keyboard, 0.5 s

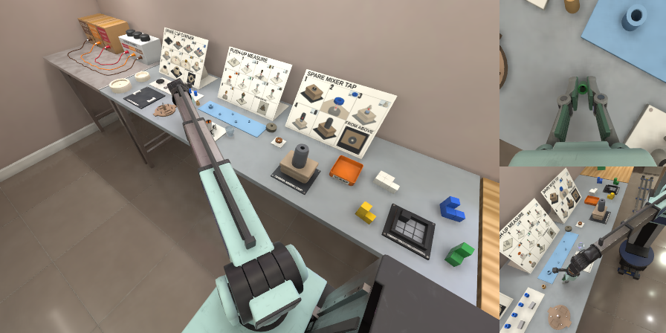R -324 708 1025, 6 89 45, 99 0 -12, 13. Camera 742, 0 75 66, 100 0 0

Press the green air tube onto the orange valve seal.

> d7 r32 s9 x12
